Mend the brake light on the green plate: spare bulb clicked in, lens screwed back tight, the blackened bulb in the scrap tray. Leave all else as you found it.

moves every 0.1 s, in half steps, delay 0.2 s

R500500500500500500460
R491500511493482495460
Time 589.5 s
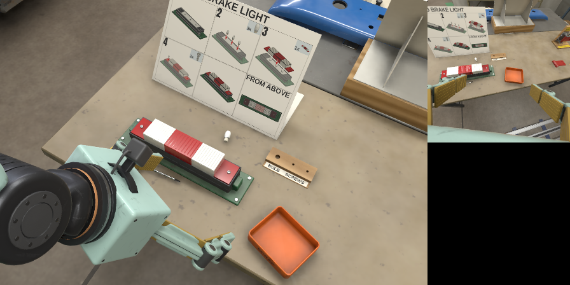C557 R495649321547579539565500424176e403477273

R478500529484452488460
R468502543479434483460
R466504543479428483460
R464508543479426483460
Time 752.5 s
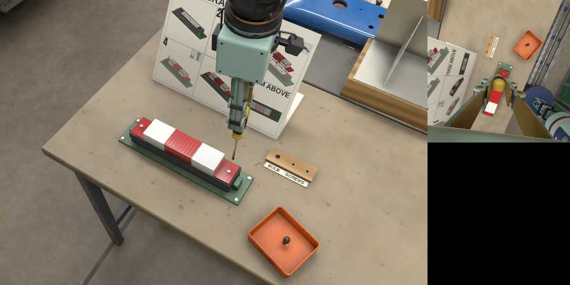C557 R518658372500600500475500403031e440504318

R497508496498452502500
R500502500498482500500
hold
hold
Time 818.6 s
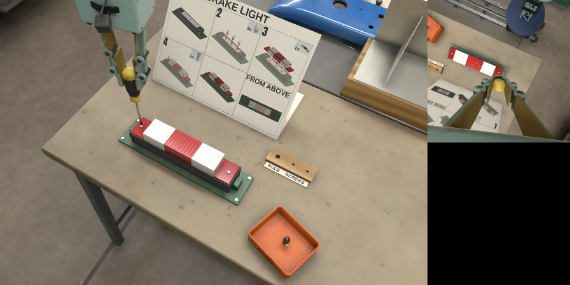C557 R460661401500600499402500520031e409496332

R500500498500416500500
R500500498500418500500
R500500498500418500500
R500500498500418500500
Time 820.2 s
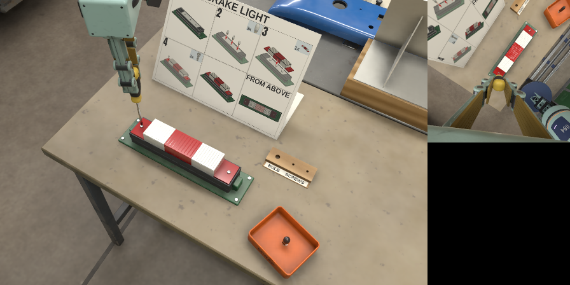C557 R460661400501600500501500400031e409495331

R500510500500512500500
R500506500500550500500
R498504500500574500500
R498504502500582500500
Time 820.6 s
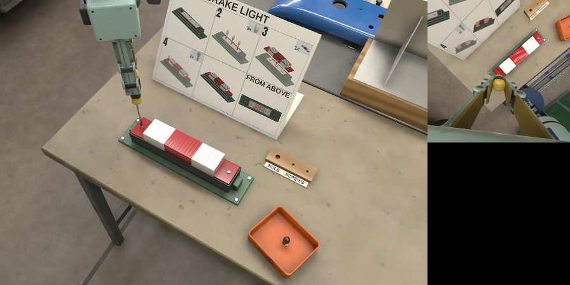C557 R460663400501600500511500401031e409496332

R498504502500582500500
R500504500500580502500
R500504500502582502500
R500504500502582502500
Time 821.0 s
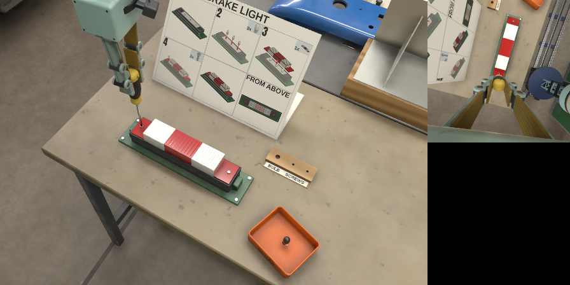C557 R459663401501600499454500411031e409496332

R500504502500582500500
R500504502500584500500
R500504502502584500500
R500504500502584500500
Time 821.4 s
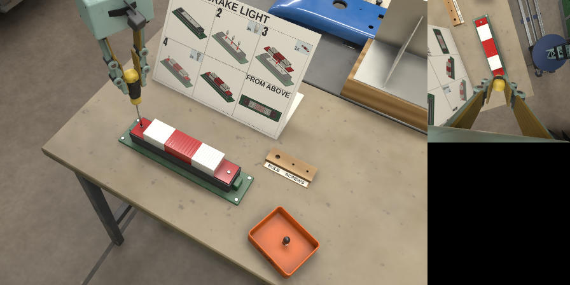C557 R460663401501600499412500453031e409496333

R500504500502584500500
R500504500502586500500
R500504500502586500500
R502504502502584502500
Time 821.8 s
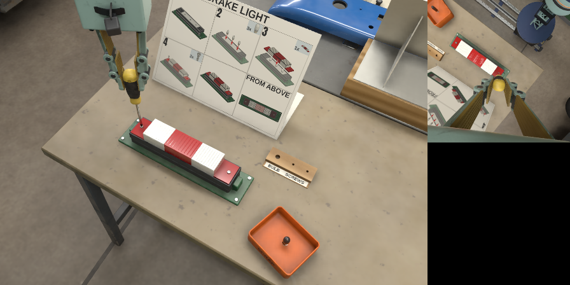C557 R460663401501600498401501513031e410497333

R502504502502584502500
R500504500502586500500
R500504500502586500500
R500504500502584500500
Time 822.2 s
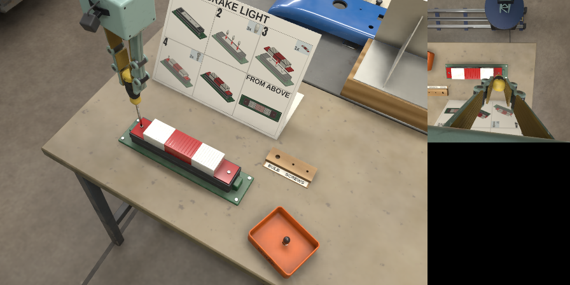C557 R460663401499600499427501568031e410497333

R502504500502584500500
R502504500502586500500
R502504500502586500500
R500504500502584500500
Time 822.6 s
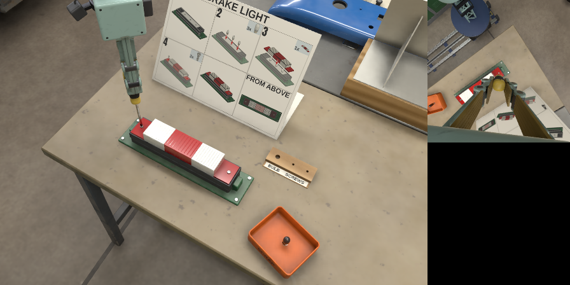C557 R460663401499600499480501598031e410497333

R500504502500584500500
R500504500500584498500
R500504498502584498500
R500504498502586500500
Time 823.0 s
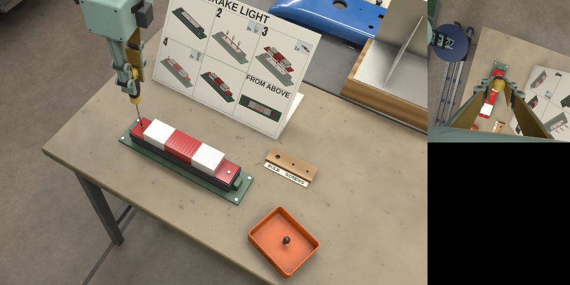C557 R460663401499600499541501591031e411497333

R500504500502586500500
R500504500500584498500
R500504498500582498500
R500502498502570500500
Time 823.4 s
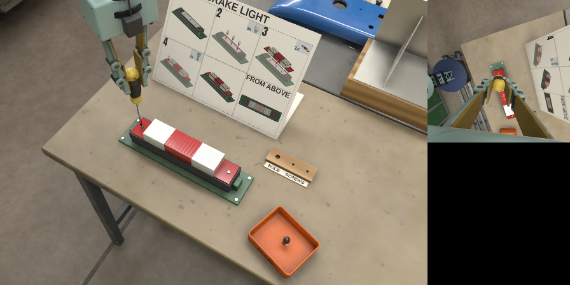C557 R460663401499600500587501550031e411497332

R500494500502538500500
R500488500500500498500
R500490502500458498500
R500496500500428500500
